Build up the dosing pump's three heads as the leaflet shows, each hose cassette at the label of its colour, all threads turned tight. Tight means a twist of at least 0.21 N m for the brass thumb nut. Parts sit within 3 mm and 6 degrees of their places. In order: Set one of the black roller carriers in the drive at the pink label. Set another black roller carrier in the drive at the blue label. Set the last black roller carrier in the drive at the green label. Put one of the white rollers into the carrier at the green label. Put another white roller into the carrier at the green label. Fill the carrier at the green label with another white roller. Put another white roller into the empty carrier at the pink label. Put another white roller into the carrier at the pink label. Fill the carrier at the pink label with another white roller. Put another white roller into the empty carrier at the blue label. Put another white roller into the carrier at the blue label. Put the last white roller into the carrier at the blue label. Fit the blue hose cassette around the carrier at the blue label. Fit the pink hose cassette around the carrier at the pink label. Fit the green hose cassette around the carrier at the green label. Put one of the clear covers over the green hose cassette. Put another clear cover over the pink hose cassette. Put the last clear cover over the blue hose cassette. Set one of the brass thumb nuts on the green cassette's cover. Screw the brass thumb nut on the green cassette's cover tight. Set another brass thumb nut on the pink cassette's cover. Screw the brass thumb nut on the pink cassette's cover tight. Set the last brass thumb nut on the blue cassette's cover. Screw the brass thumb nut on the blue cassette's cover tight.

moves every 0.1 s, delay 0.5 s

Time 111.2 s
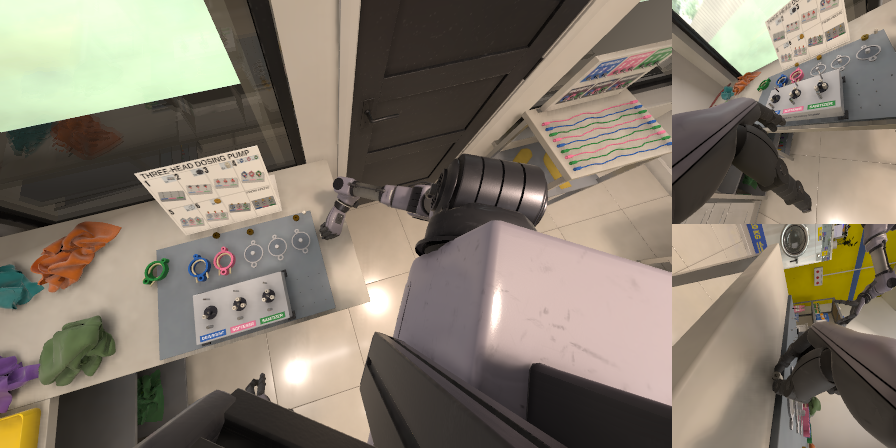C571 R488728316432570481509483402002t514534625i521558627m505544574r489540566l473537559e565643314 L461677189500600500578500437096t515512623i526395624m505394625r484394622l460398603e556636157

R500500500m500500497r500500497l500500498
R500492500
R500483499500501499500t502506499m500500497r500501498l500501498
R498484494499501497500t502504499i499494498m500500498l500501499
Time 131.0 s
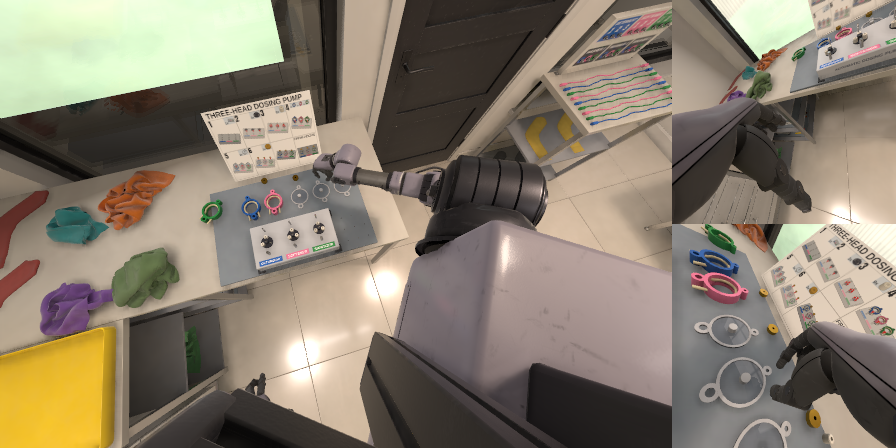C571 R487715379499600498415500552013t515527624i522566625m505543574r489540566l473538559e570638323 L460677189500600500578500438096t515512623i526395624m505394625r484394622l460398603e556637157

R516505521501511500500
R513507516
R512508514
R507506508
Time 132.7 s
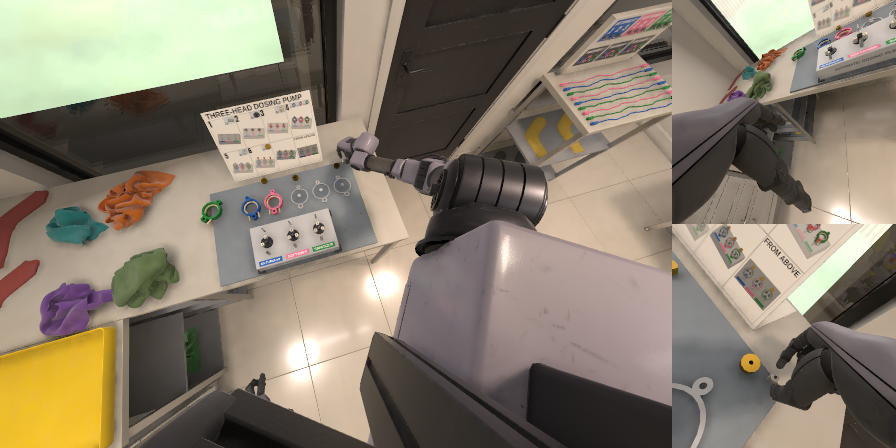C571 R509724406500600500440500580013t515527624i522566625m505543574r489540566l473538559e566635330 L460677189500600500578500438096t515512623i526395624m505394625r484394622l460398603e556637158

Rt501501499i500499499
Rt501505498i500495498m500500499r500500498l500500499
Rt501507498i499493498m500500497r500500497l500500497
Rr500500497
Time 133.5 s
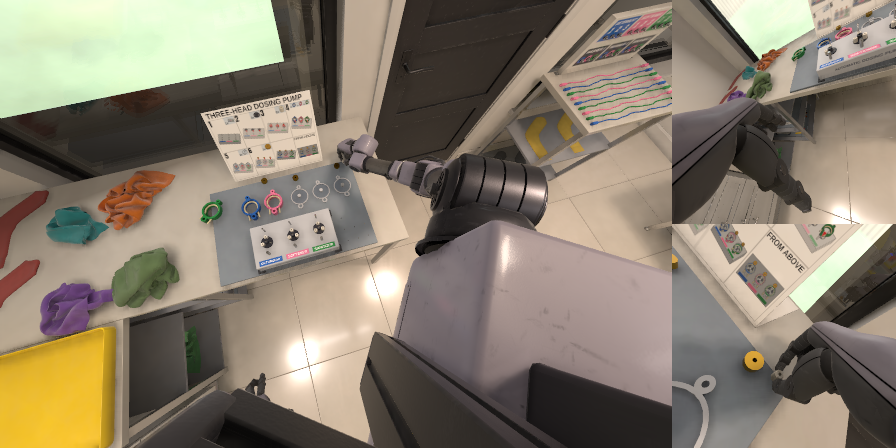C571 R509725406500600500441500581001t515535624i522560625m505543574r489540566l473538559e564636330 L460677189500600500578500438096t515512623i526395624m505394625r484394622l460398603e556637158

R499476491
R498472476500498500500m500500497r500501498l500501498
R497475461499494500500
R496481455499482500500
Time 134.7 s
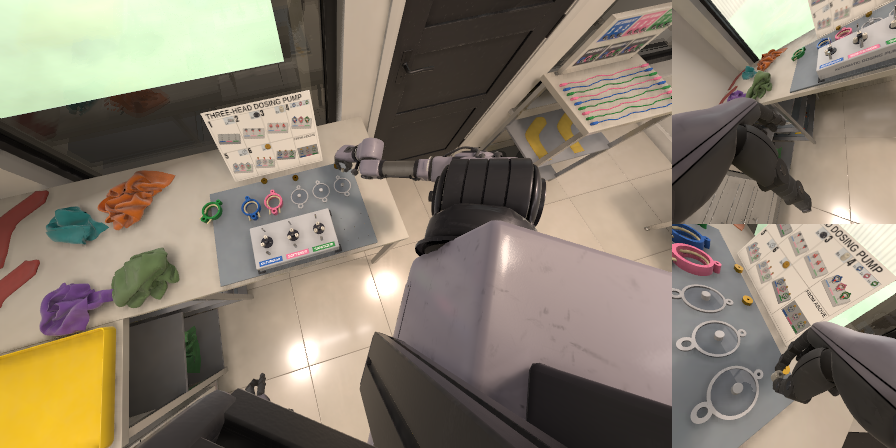C571 R507711383500600501417500555000t514536624i521559626m505543565r488541558l473539553e588625330 L460677190500600500578500438096t515512623i526395624m505394625r484394622l460398603e556637157

R494492444499473500500
R494491445499473500500
R494491444499473501500
R494491443499473501500
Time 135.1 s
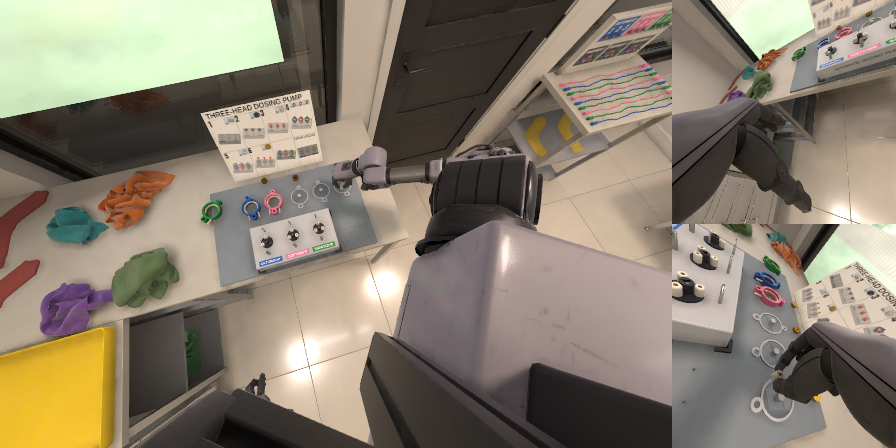C571 R505707360501600501402501518000t514536624i521559626m505543565r488541558l473539553e595620329 L460677189500600500578500438096t515512623i526395624m505394625r484394622l460398603e556637158

R494492444499473500500
R494492445499473500500
R494492448499475500500
R495493457499479500500
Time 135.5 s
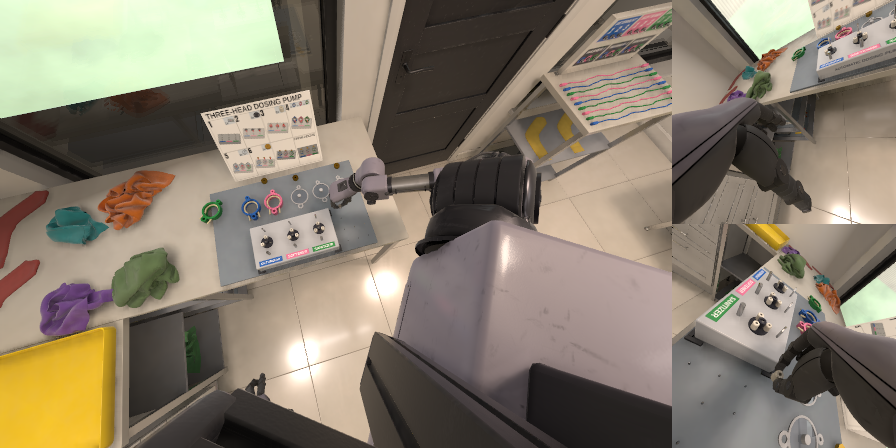C571 R503704337501600501402501481000t514536624i521559626m505543565r488541558l473539553e598622323 L460677189500600500578500438096t515512623i526395624m505394625r484394622l460398603e556637158

R495495467499484500500
R497498483499491500500
R498499494
hold
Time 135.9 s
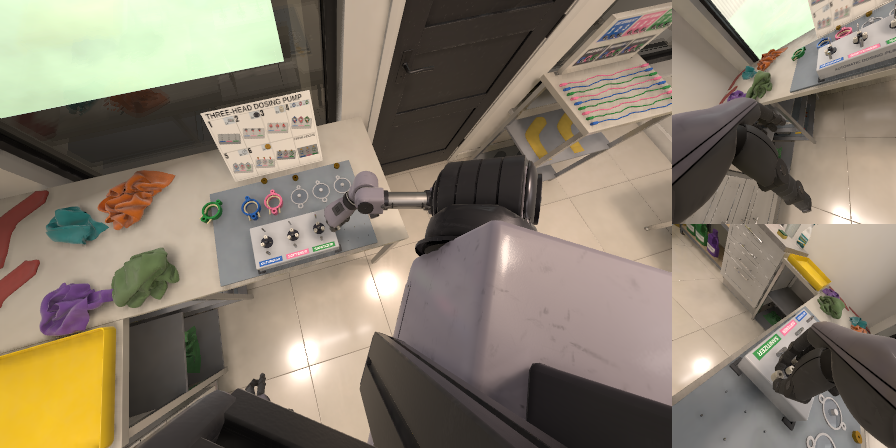C571 R502700314500600501416501446000t514536624i521559626m505543565r488541558l473539553e596631309 L460677189500600499578500438096t515512623i526395624m505394625r484394622l460398603e556637158

hold
hold
B506501500
B518505500
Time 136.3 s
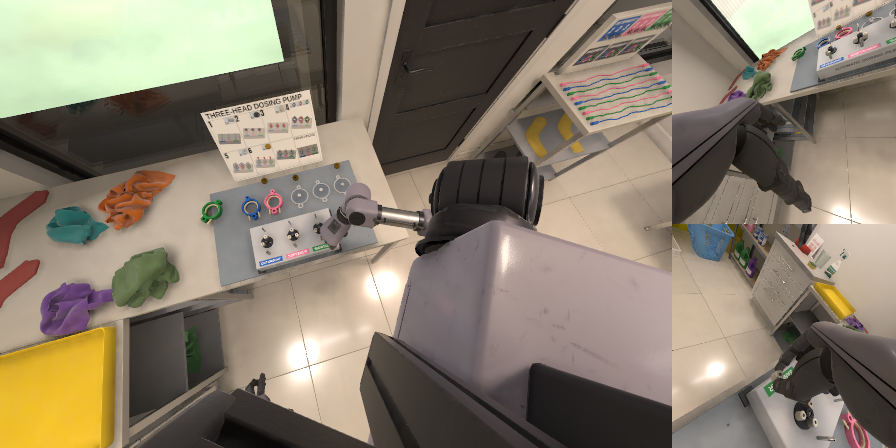C571 R500698300500600501430500428000t514536624i521559626m505543565r488541558l473539553e591639295 L460677189500600499578500438096t515512623i526395624m505394625r484394622l460398603e556637158

B531509500
B543512500
B552515500
B559517500
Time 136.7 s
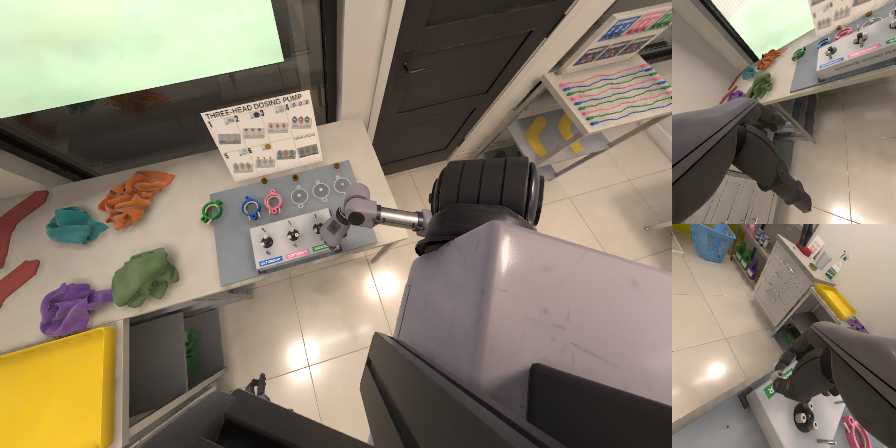C571 R500698300500600500431500428000t514536624i521559626m505543565r488541558l473539553e590639295 L460677189500600500578500438096t515512623i526395624m505394625r484394622l460398603e556637158

R498500500 B562518500
B564518500
B561517500
B555516500
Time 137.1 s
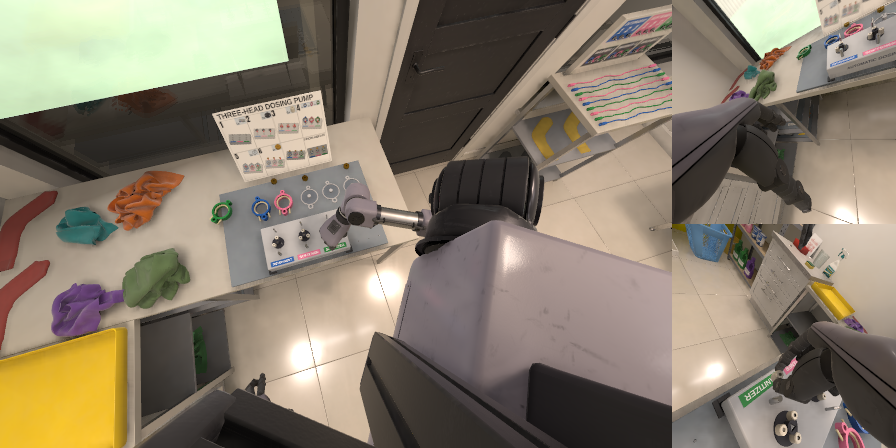C572 R492700297500600500430500429000t514536624i521559626m505543565r488541558l473539553e585641291 L451679187500600500577500437096t515512623i526395624m505394625r484394622l460398603e549638154

B548514500
B539511500
B528507500
B515504500
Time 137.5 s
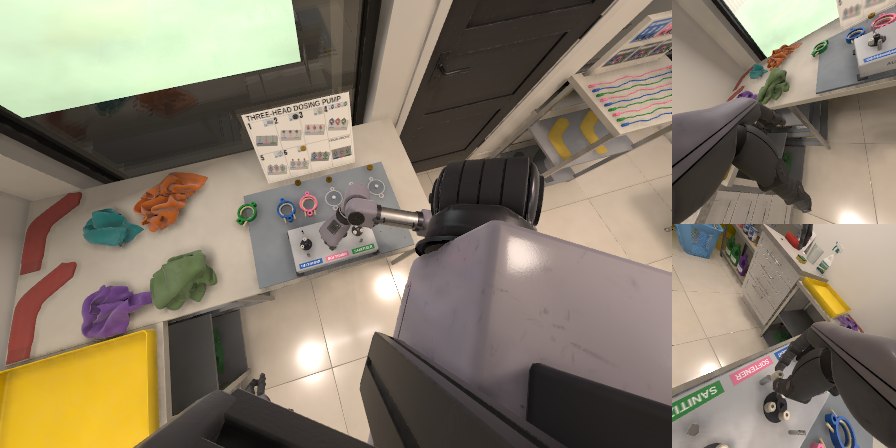C571 R496698300500600500430500429000t514536624i521559626m505543565r488541558l473539553e590639293 L455677190500600500577500437096t515512623i526395624m505394625r484394622l460398603e554637156

hold
hold
hold
hold
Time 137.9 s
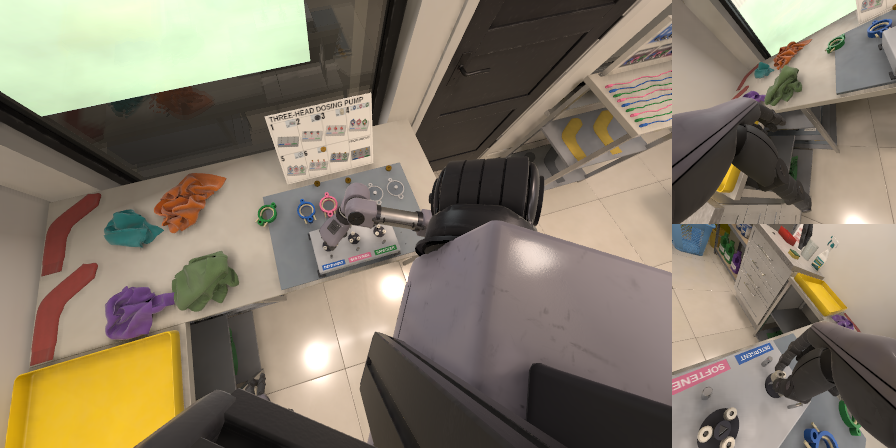C572 R498699297500600500430500428000t514536624i521559626m505543565r488541558l473539553e590640291 L457678187500600500578500437096t515512623i526395624m505394625r484394622l460398603e555638154

hold
hold
R499508501499500501500
R498516501498500502500
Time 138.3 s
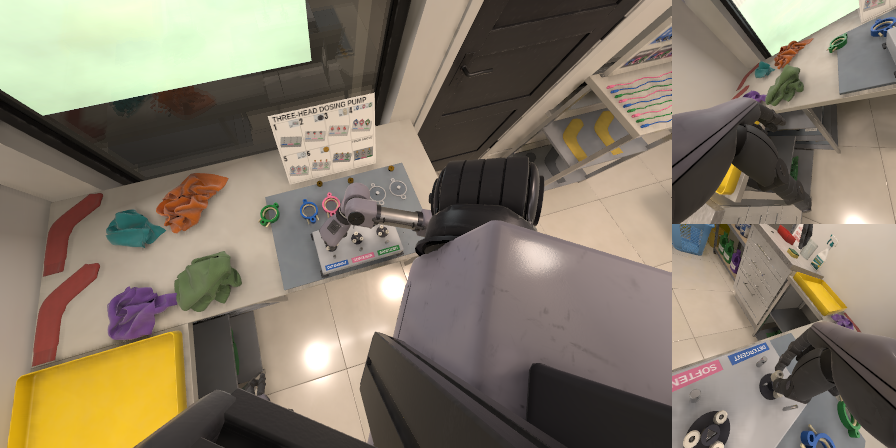C572 R498699296500600500430500429000t514536624i521559626m505543565r488541558l473539553e588640290 L457678186500600500577500437096t515512623i526395624m505394625r484394622l460398603e552637154

R498519501498500502500
R498519501498500502500
R499516500
R500514500t501505499i499495498m500501500r500501500l500501500
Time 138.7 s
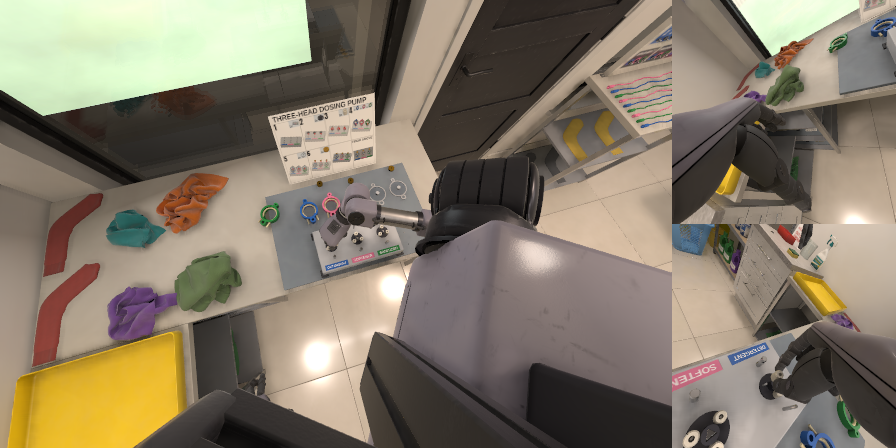C572 R498699296500600500430500429000t514536624i521559626m505543565r488541558l473539553e588640290 L457678186500600500577500437096t515512623i526395624m505394625r484394622l460398603e552637154

R501510500t501502500i500498500
R500507500t500499500i500501500m500499500r500499500l500499500
R500504500m500499500r500499500l500499500
Ri500501500
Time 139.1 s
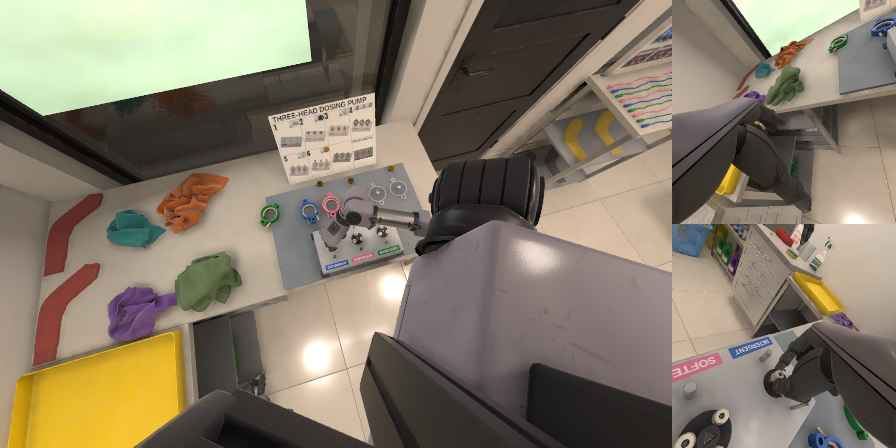C572 R497707297497600497430496429000t514536624i521559626m505543565r488541558l473539553e587641291 L457678186500600500577500437096t515512623i526395624m505394625r484394622l460398603e552637154

Rt500499500i500501500
Rt500497500i500503500
Rt500494500i500504500m500500503r500500502l500500502
Rm500500506r500499505l500499504
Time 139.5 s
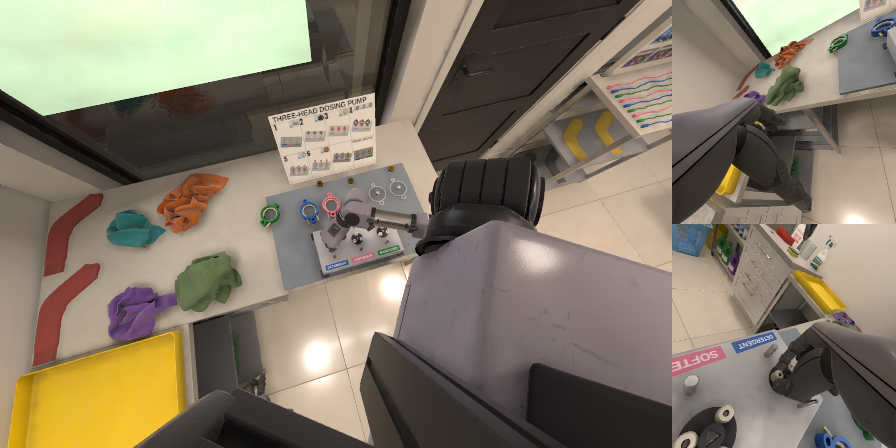C572 R497711297497600497430496429002t515535625i522560626m505543565r488541558l473539553e585641289 L457678186500600500577500437096t515512623i526395624m505394625r484394622l460398603e552637154

Rm500500506r500499506l500499505
Rm500500505r500499505l500500504
R500498500m500501504r500500503
R499488501r500500502l500500502
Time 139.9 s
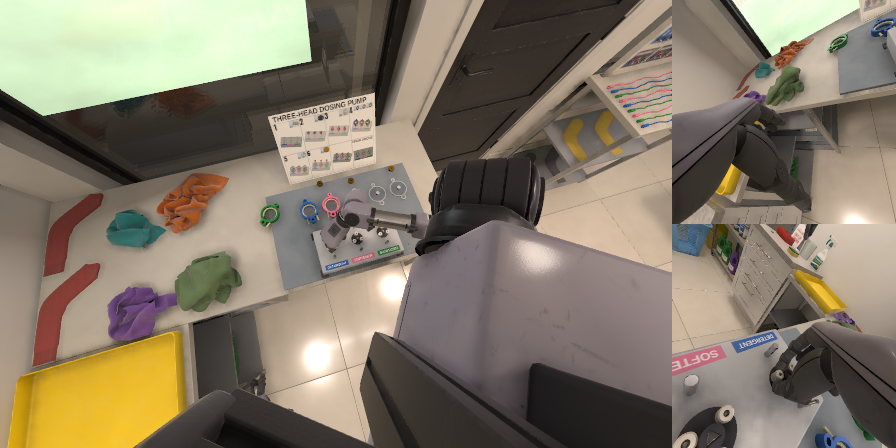C572 R497711297497600497430496429005t514532625i522562626m505543565r488541558l473538553e585642289 L457678186500600500577500437096t515512623i526395624m505394625r484394622l460398603e552637154

R497477504
R491476514
R484482525
R476493535500500499500
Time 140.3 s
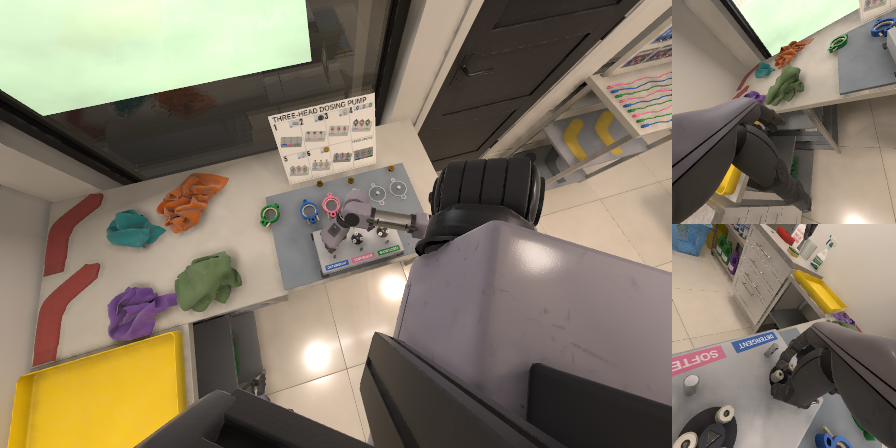C572 R497711297497600497430496429010t514528624i522565626m505543572r489540564l473538558e585642289 L457678186500600500577500437096t515512623i526395624m505394625r484394622l460398603e552637154

R473504540
R472512541501500499500
R472515541
R473518539502500499500
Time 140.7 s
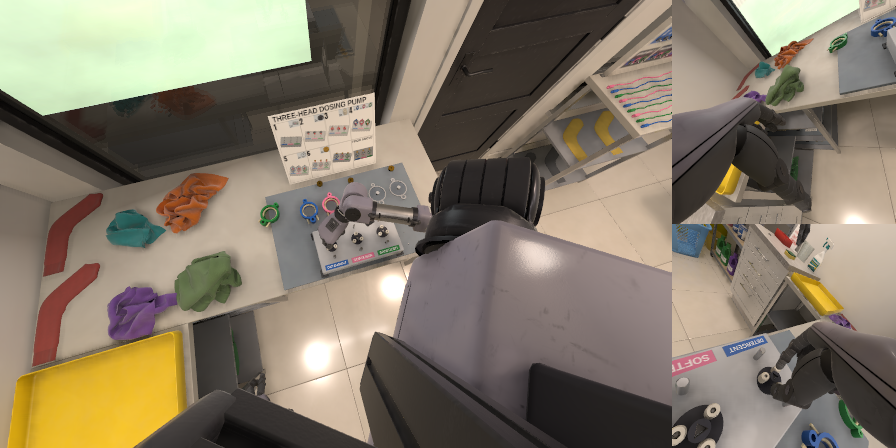C572 R494703300497600497430496429011t514528624i522565626m505544574r489540566l473538560e586640294 L457678186500600500577500437096t515512623i526395624m505394625r484394622l460398603e552637154

R473519538502500499500
R474520537
R477520534
R483519525501500500500
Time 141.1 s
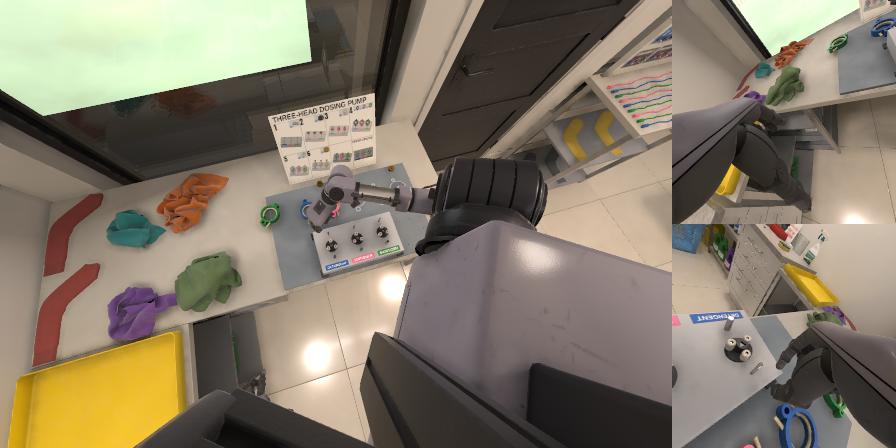C572 R483705317499600498430497429011t514528624i522565626m505544574r489540566l473538560e575641308 L457678186500600500577500437096t515512623i526395624m505394625r484394622l460398603e552637153

R490516515
R496510506
hold
hold
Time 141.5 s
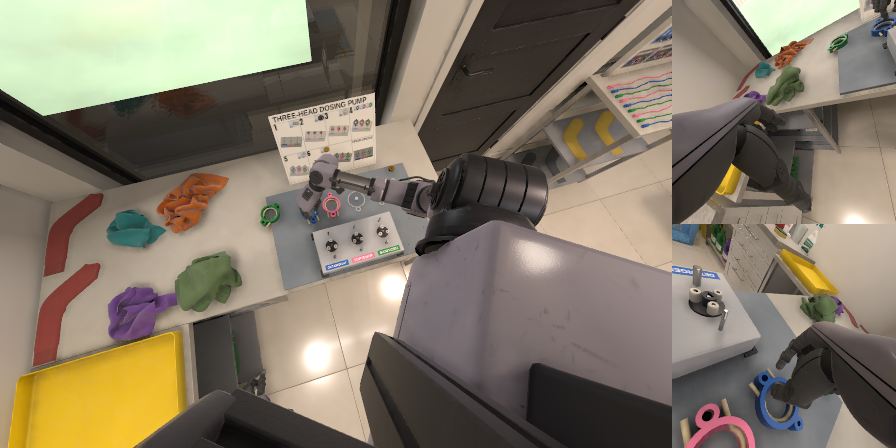C572 R473713333500600499430499428011t514528624i522565626m505544574r489540566l473538560e557644314 L457678186500600500577500437096t515512623i526395624m505394625r484394622l460398603e553637154

hold
hold
hold
hold
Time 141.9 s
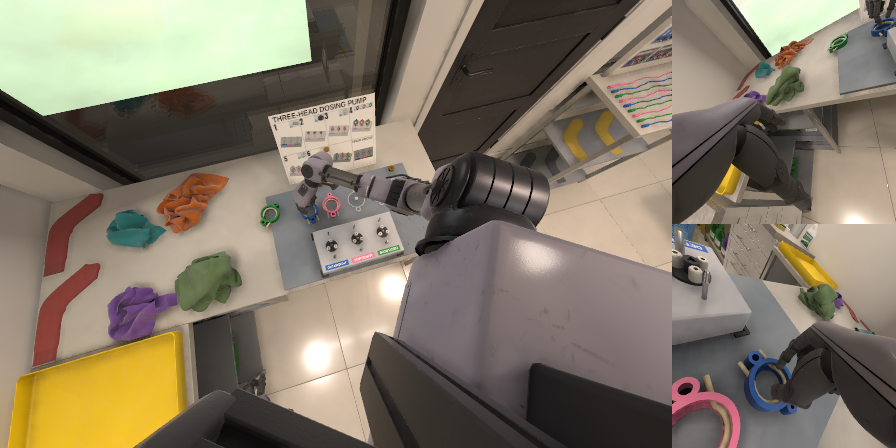C572 R469719339500600499430499428011t514528624i522565626m505544574r489540566l473538560e546644316 L457678186500600500577500437096t515512623i526395624m505394625r484394622l460398603e552637154

R501500500
hold
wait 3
Rt500496501i501506501m500500504
Rt500484502i502519502m500502521
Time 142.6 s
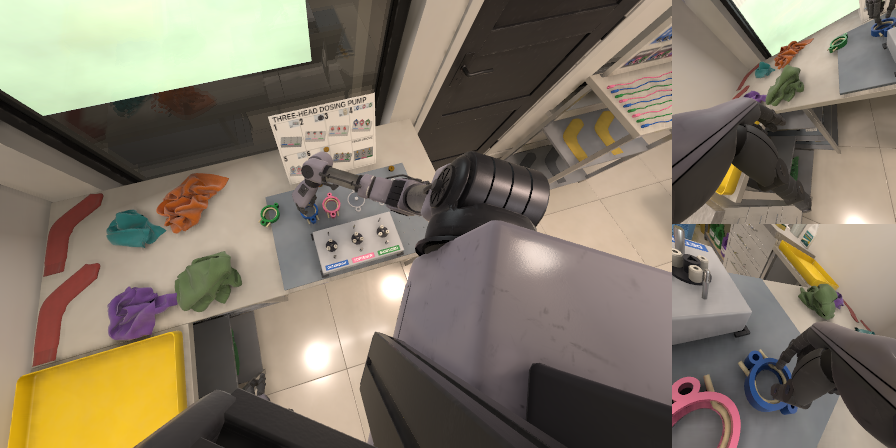C572 R469719339500600500430500429011t514528624i522565626m505544574r489540566l473538560e546644316 L457678186500600500577500437096t515512623i526395624m505394625r484394622l460398603e552637154

Rt500471501i503528501m500523542
Rt501469498i503532497m500555543
Rt501476496m500552526
Ri501511497m500536507
Rm500516500
Ri500501500
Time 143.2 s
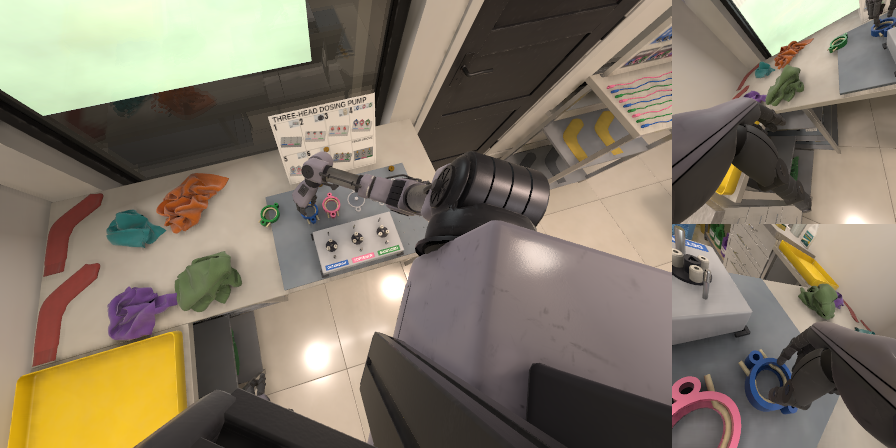C572 R469719339500600500430500429028t514518626i523578628m505544590r489540566l473538560e547644316 L457678186500600500577500437096t515512623i526395624m505394625r484394622l460398603e552637154

Rt500499500
Rt500505502i499495502m500499500
Rt500506502m500495500
R500501500i500495501
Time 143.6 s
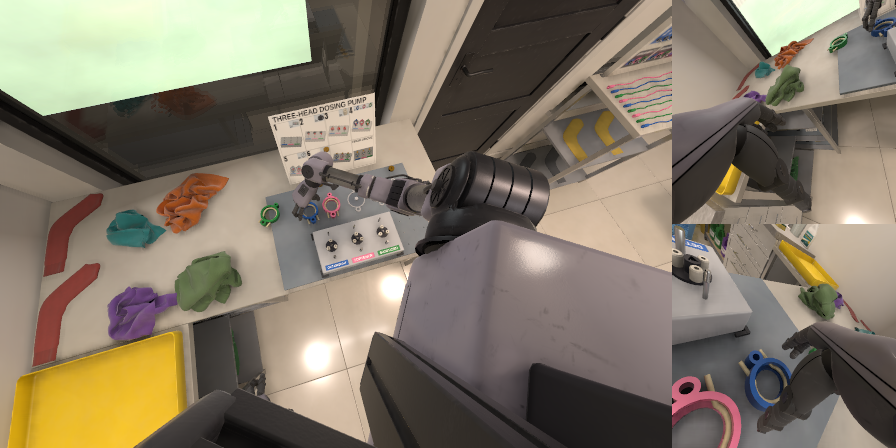C572 R469719339500600500430500429096t515489623i526605624m505602626r489540566l473538560e547644316 L457678186500600500577500437096t515512623i526395624m505394625r484394622l460398603e552637154

R501507500m500495500
R501514500t500505501m500498500l500500499
R501516499t500499500i500501500l500500499
R500514499t500502500i500498500m500497500l500500501
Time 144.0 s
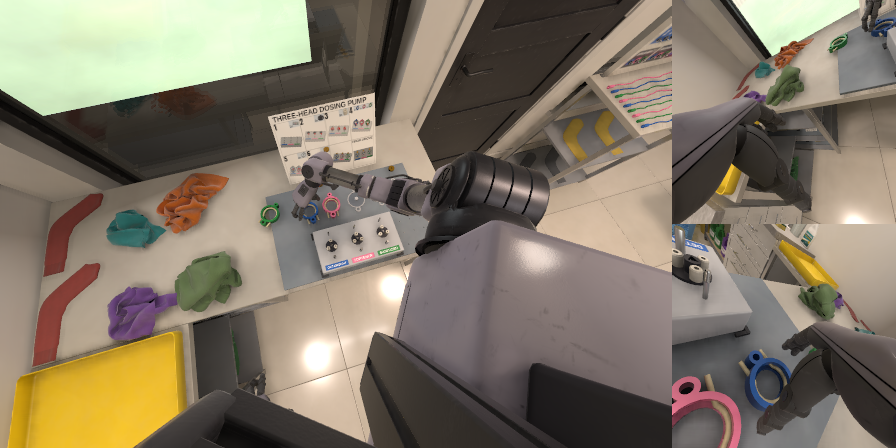C572 R469719339500600500430500429096t515490624i526603625m505605625r489540566l473538560e547644316 L457678186500600500577500437096t515512623i526395624m505394625r484394622l460398603e552637154

R500509500501500500500t500502499i500496500m500495500l500500501
Rm500495500
R500500500t500502499i500497499m500495500
Rt500504500i500497500m500495500
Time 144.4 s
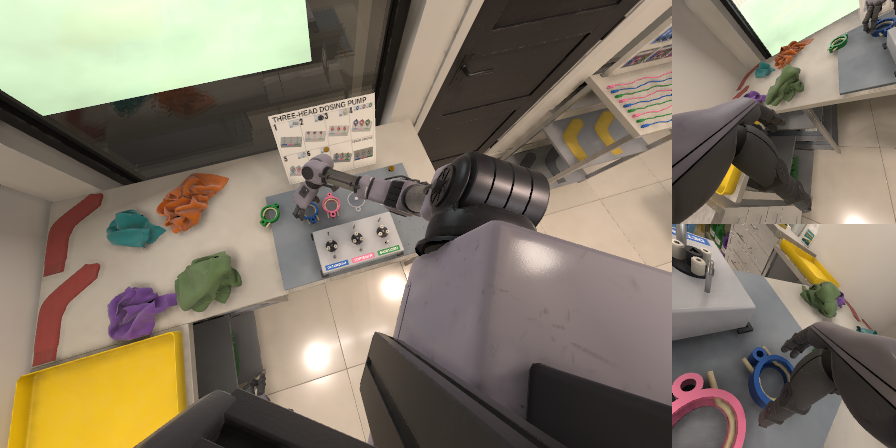C572 R469722339500600500430500429089t515496625i525599626m505600625r489540566l473538559e545644315 L457678186500600500577500437096t515512623i526395624m505394625r484394622l460398603e552637154

Rt499506500i500496500m500495500
Rt499506500i500495500m500495500
Rt500502500m500499500
Rt500499500i500496500
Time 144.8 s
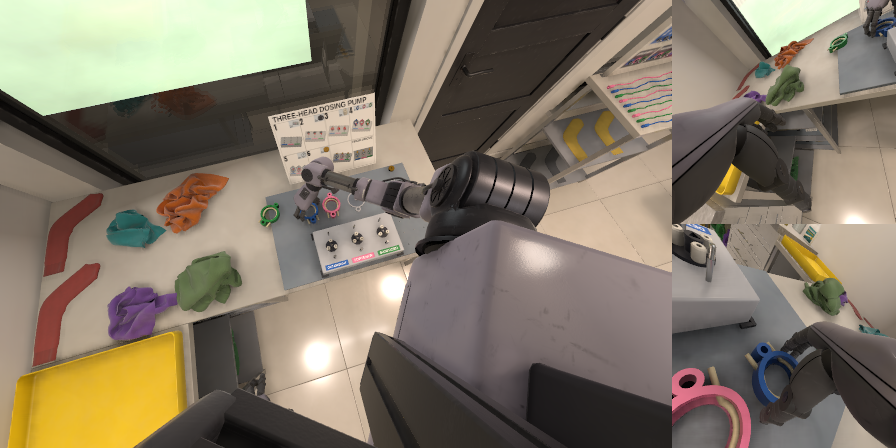C572 R469725338500600500430500429082t515498624i525596626m505595625r489540566l473538560e543645314 L457678186500600500577500437096t515512623i526395624m505394625r484394622l460398603e552637154

Rt501512500m500495499r500500499l500500499
Rt501525499i499491500m500489499r500500497l500500497
R500499500t502535496i499486500m500485498
R500489500t502532497m500484498r500500497l500500497
R501476499t502533496i499484500m500482498r500500497
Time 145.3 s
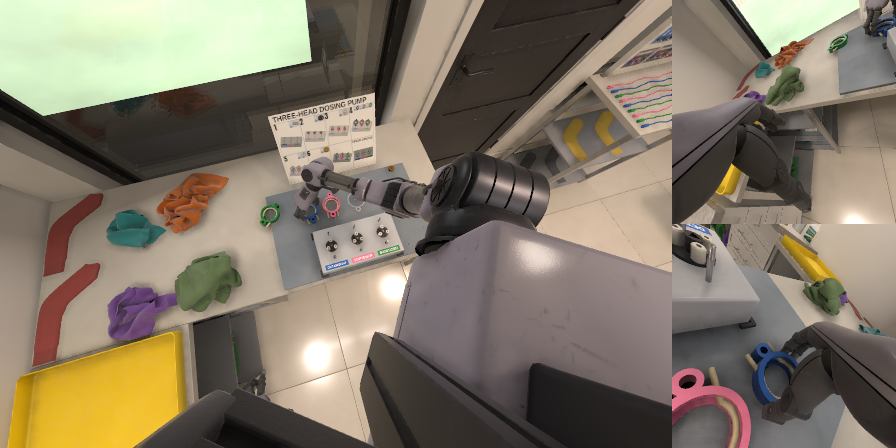C572 R469725338500600500430500429074t515501624i524590625m505591625r489540566l473538560e543645314 L457678186500600500577500437096t515512623i526395624m505394625r484394622l460398603e552637154

R505464493l500500498
R510458484r500500497l500500498
R516461474499501499500
R520465467499503499500t503533496r500501497l500501498
R523473461499505500500
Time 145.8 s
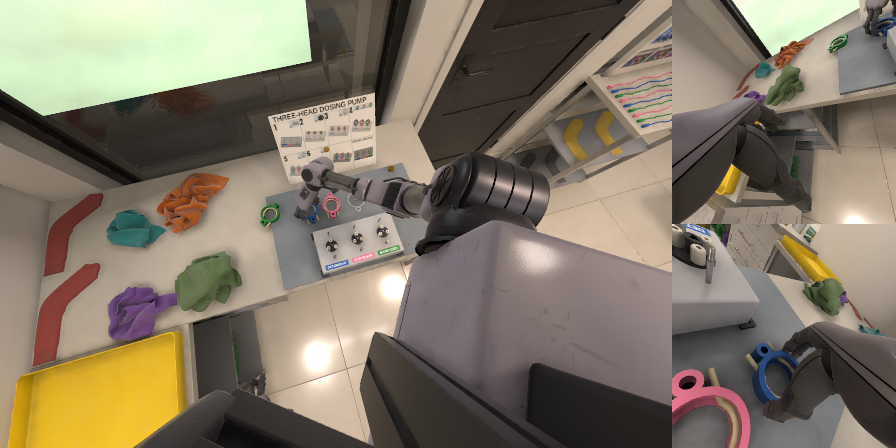C572 R469724338500600500430500428070t514505624i524590625m505590625r489540563l473538557e544645314 L457678186500600500577500437096t515512623i526395624m505394625r484394622l460398603e552637154

R525479458499505500500
R525484456500505500500t504533496r500501499l500501498
R526487455500505500500
R526492456499505500500
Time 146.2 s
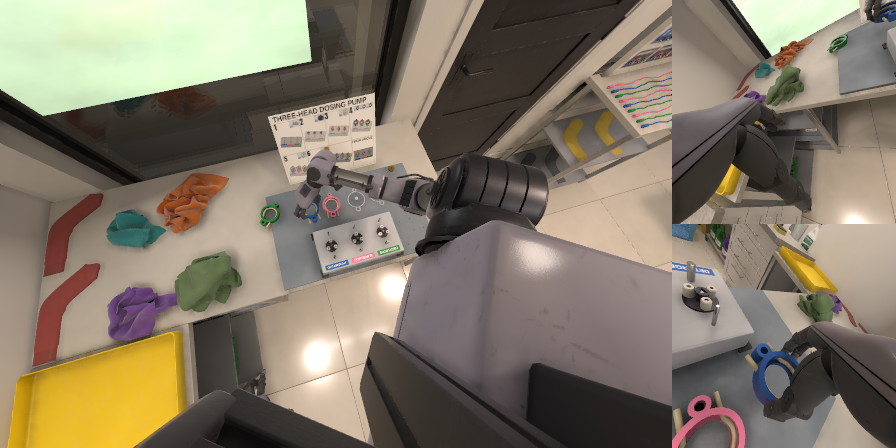C572 R473708333500600501430501429070t514505624i524589626m505590625r489540559l473538554e558643315 L457678186500600500577500437096t515512623i526395624m505394625r484394622l460398603e552637153

R524497459499504500500r500502499l500501499
R518504469500503500500
R510511481
R504510493
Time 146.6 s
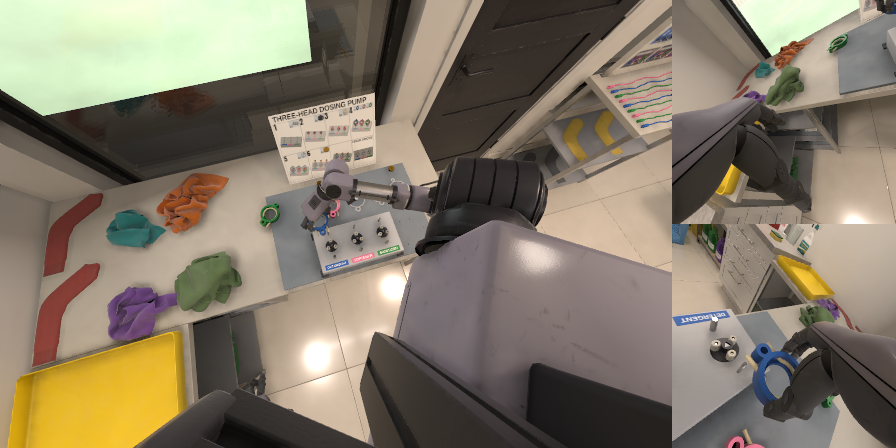C572 R483698316500600501425501434070t514505624i524589626m505590625r488541557l473539552e575641308 L457678186500600500577500437096t515512623i526395624m505394625r484394622l460398603e552637153

R501505498
hold
R500500500
hold
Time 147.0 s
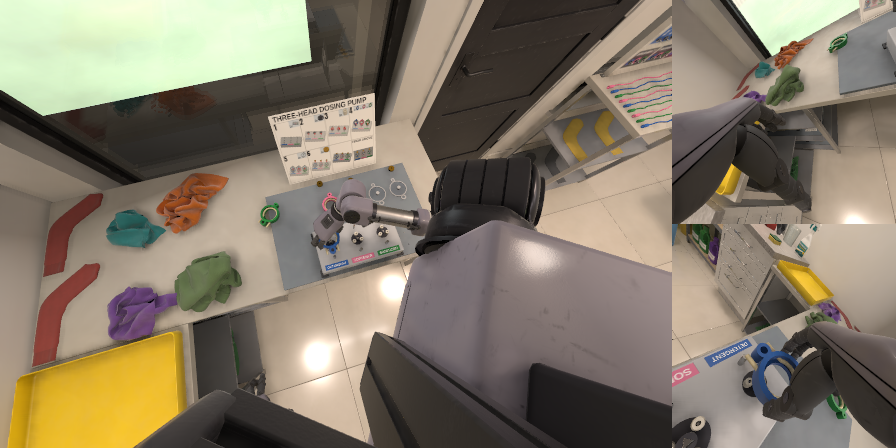C572 R493697299500600501421500439070t515505624i524589626m505590625r488543556l472540551e585641289 L457678186500600499577500437096t515512623i526395624m505394625r484394622l460398603e552637154

hold
R501500500
R501501499500501500500
R501502499
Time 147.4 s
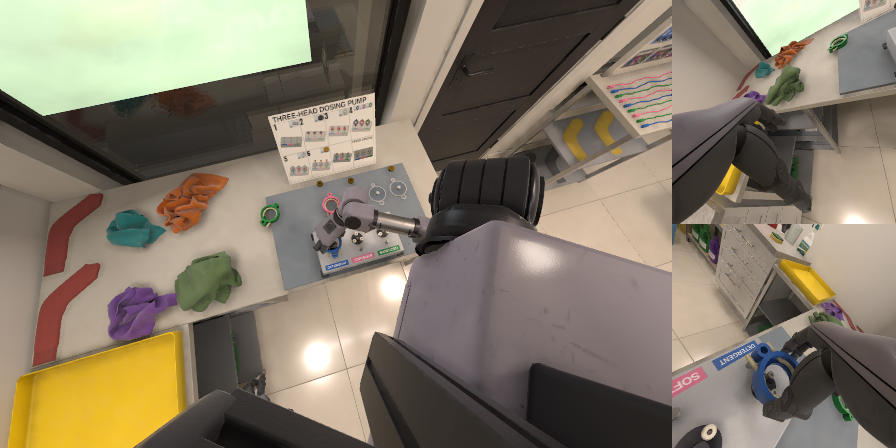C572 R494700297500600501421501439070t515505624i524589626m505590625r488543555l472540551e586642285 L457678186500600500577500437096t515512623i526395624m505394625r484394622l460398603e552637154

R500504499
R500505500
R500505500
R500503500
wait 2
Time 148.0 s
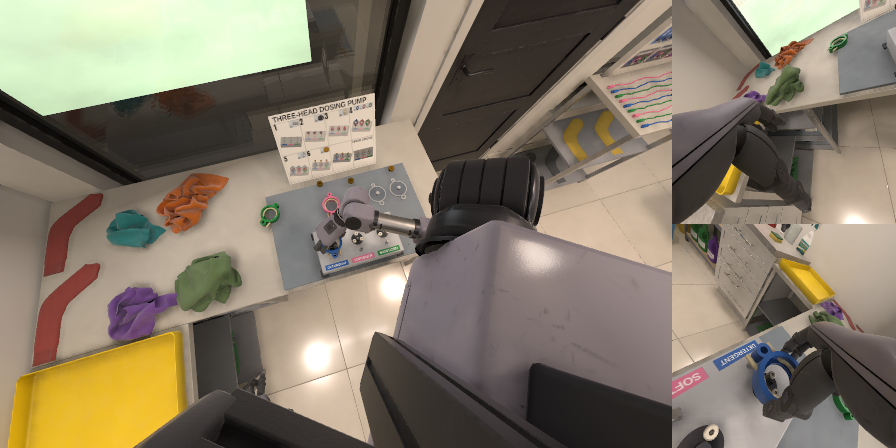C572 R494700297500600501420501440070t515505624i524589626m505590625r488543555l472540551e586642284 L457678186500600500577500437096t515512623i526395624m505394625r484394622l460398603e552637154

R500503500
R500506501
R500507500
R500505500
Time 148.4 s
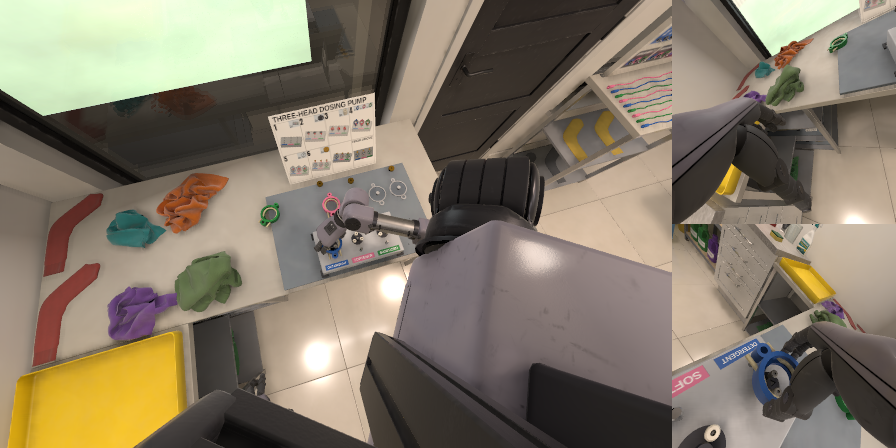C572 R494702297500600501420501440070t515505624i524589626m505590625r488543555l472540551e586642284 L457678186500600500577500437096t515512623i526395624m505394625r484394622l460398603e552637154

hold
R500501500
hold
hold
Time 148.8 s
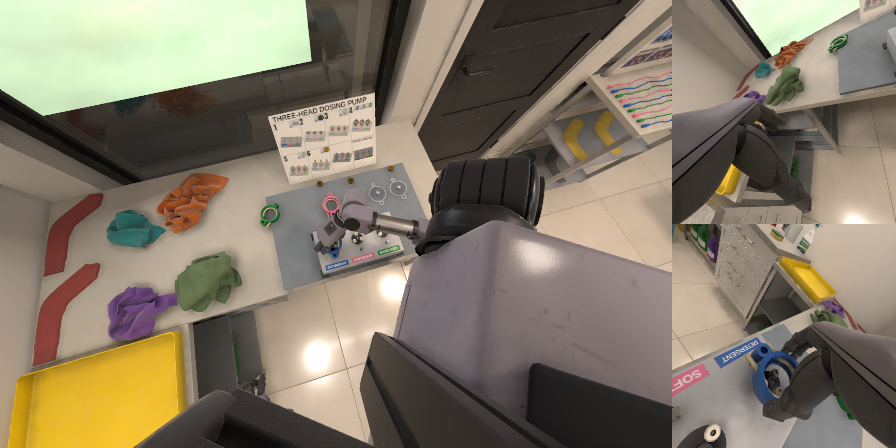C572 R494704297500600501420501439070t515505624i524589626m505590625r488543555l472540551e585642284 L457678186500600500577500437096t515512623i526395624m505394625r484394622l460398603e552637154

R501500500500501500500
R501501501
hold
R500501501
R500502500
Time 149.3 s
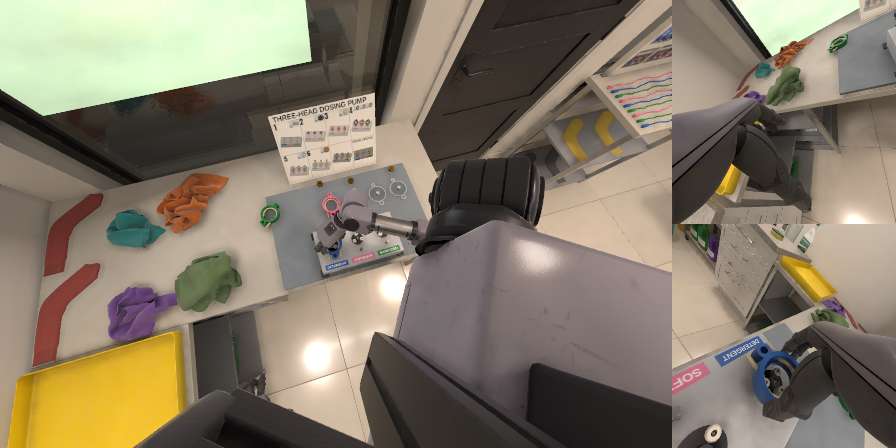C572 R494705297500600501420501440070t515505624i524589626m505590625r488543555l472540551e585642283 L457678186500600500577500437096t515512623i526395624m505394625r484394622l460398603e552637154

R500503500
hold
hold
hold
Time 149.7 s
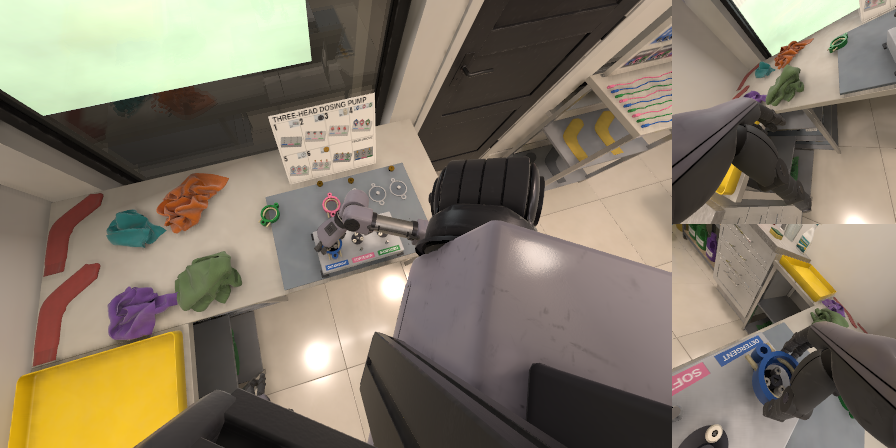C572 R494705297500600500420500440070t515505624i524589626m505590625r488543555l472540551e585642283 L457678186500600500577500437096t515512623i526395624m505394625r484394622l460398603e552637154

R500506500
R500512500499500500500t501525498i499488500m500487499
R500514500t500508500i500496500m500495500
R500511501t500499500i500501500m500501500
R500506500
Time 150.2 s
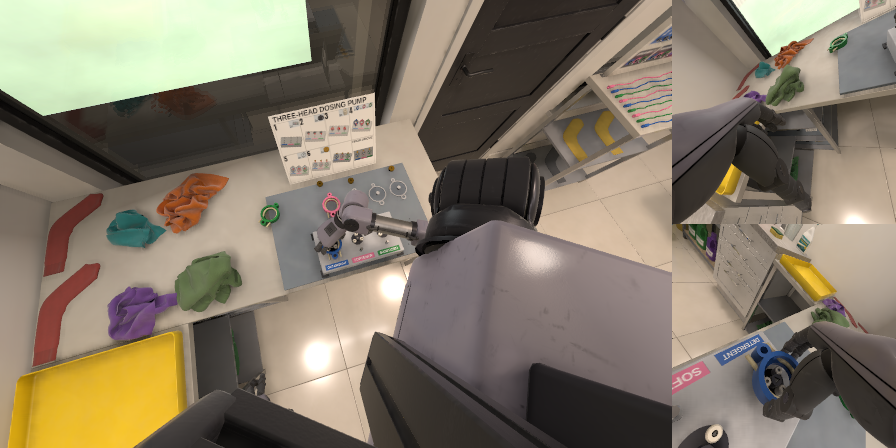C572 R494706297500600501420501440070t515505624i524589626m505590625r488543555l472540551e585642283 L457678186500600500577500437096t515512623i526395624m505394625r484394622l460398603e552637154

Ri500501500
Rt501500500i500501500m500501500
Rt500498500i500503500m500503500
Rt500493500i501506500m500507500r500499503l500499502
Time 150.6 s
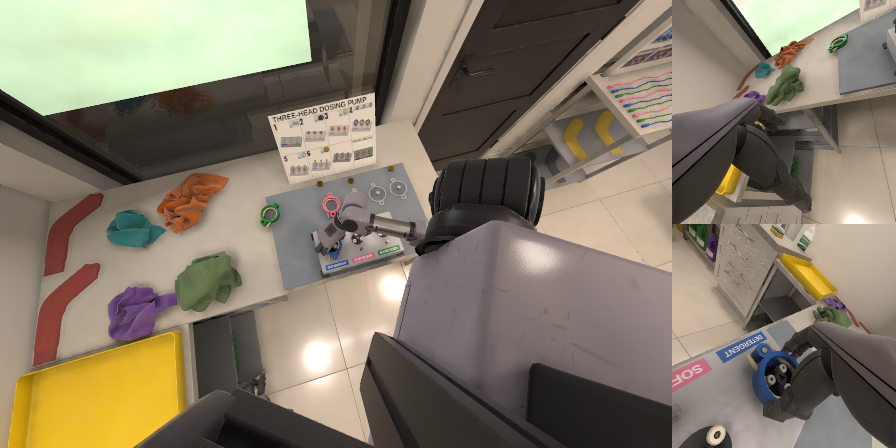C572 R494710297500600500420500440071t514504624i524590626m505590626r488543555l472540551e584643283 L457678186500600500577500437096t515512623i526395624m505394625r484394622l460398603e552637154

Rr500499505l500499504
Rm500502500r500499505l500499505
Rt501500500r500499505l500499505
R500498500t500501500r500499504l500499504
R500487502r500498504l500499503
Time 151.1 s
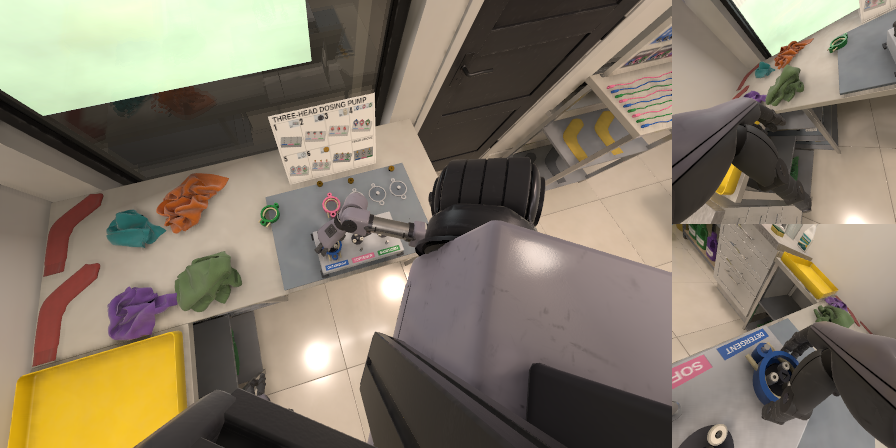C572 R494711297500600500420500440076t515502624i525592626m505593625r488543555l472540551e583643283 L457678186500600500577500437096t515512623i526395624m505394625r484394622l460398603e552637154

R500477505t500498500i500502500m500502500
R500480516500502499500r500499502
R499489528500506499500l500500501
R499500536500517500500
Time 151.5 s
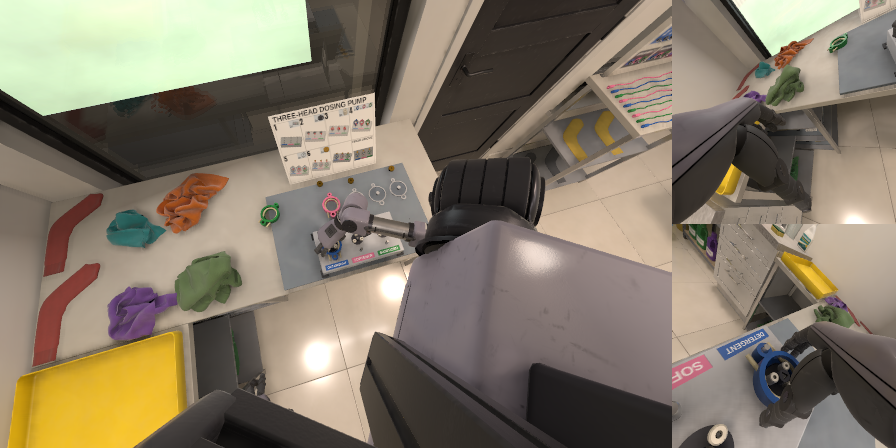C572 R494711297500600500420500440087t515495624i525597626m505598625r488542561l473539556e583643283 L457678186500600500577500437096t515512623i526395624m505394625r484394622l460398603e552637154

R499507538500528500500
R500515542500534500500
R499519549501536501500
R499521552501536501500
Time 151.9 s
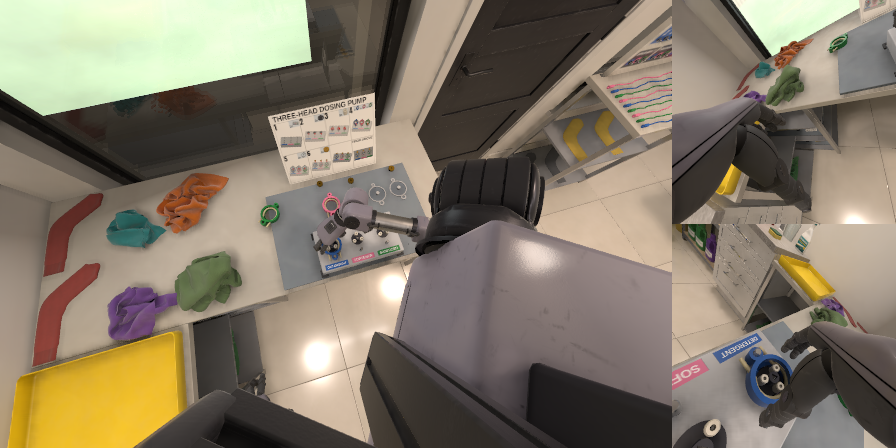C572 R494705299501600500419500441090t515494624i525599625m505599626r489540566l473538559e586642288 L457678186500600500577500437096t515512623i526395624m505394625r484394622l460398603e552637153

R499522551501536500500
R498520545501532500500
R498518538502525500500
R499516529502515500500
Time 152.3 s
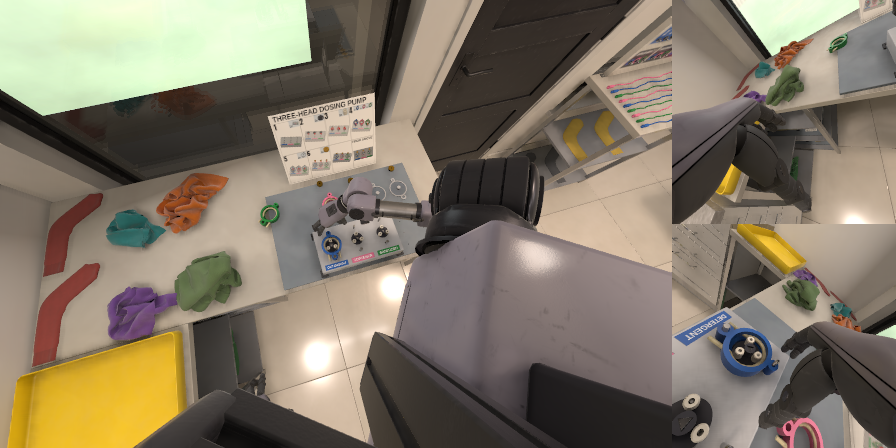C572 R494707316501600499404501472090t515494624i525599625m505599625r489540566l473538560e589637299 L457678186500600500577500437096t515512623i526395624m505394625r484394622l460398603e552637153

R500515520
R500509511
hold
hold
